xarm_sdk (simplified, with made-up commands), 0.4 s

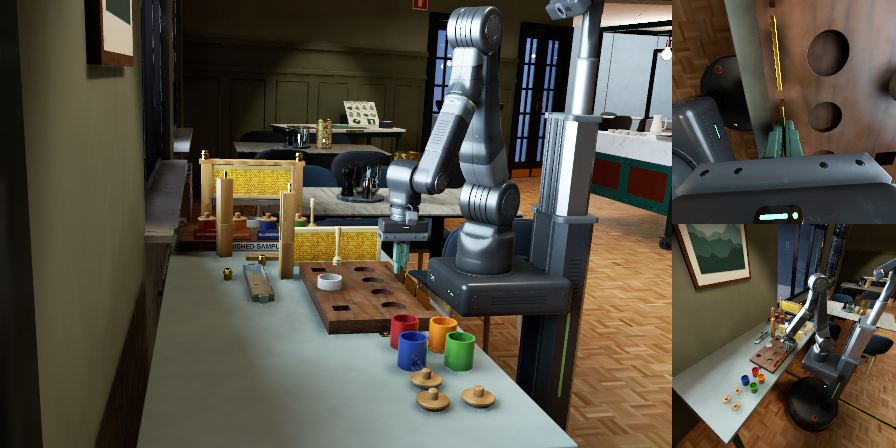R 320 90 60, 0 -2 -100, 100 -2 0, 4. Base. Camera 819 1559 503, -22 -95 -22, -98 21 4
arm.set_servo_cartesian([320.2, 90.3, 59.8, -179.9, 1.2, 88.7])
arm.set_gripper_position(29)
base.move(0.0, 0.0, 0.0)

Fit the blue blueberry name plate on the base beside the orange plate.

arm.set_servo_cartesian([319.6, 89.1, 50.8, -180.0, 0.0, 88.7])
arm.set_gripper_position(0)
base.move(-0.2, -0.1, 0.0)
